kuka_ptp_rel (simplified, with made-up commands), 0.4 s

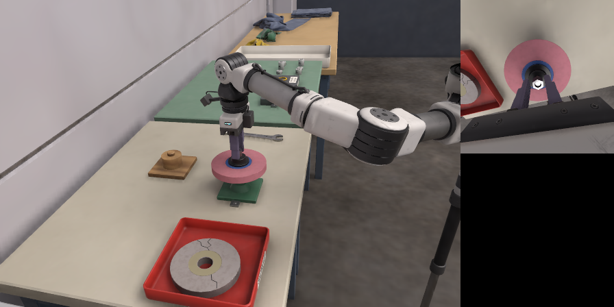R joints -44 99 79 85 -98 -101 150, 804 15 991, 0 -1 -100, -21 -98 1, 29. Torso joints 598. Base. Camera 699 854 1467, 13 -86 -50, -99 -11 -7

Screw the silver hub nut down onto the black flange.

PTP_REL {A1 -0.45, A2 1.61, A3 1.75, A4 0.37, A5 -1.60, A6 1.98, A7 -49.48}
SET_torso({t1 0.9})
